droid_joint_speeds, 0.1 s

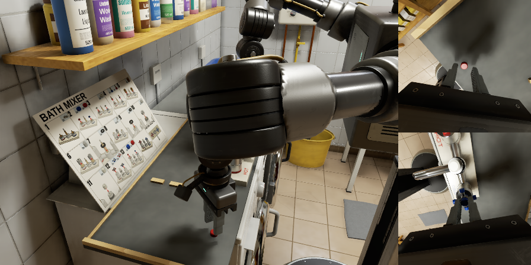R joints 112 8 -110 121 -64 11 112, 408 -64 999, 0 0 -100, 100 -1 0, 17. L joints 102 51 -122 127 -67 -7 27, 403 335 900, 0 0 -100, 70 -71 0, 32. Torso joints 756. Base. Camera 275 831 1407, 27 -84 -47, -95 -31 -1

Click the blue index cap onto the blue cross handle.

[0.01, 0.00, 0.02, 0.07, 0.00, -0.02, 0.07, 0.71, -0.14, -0.03, -0.02, -0.03, 0.07, -0.13, -0.01, 0.71, 0.000, 0.000, 0.000, 0.00]
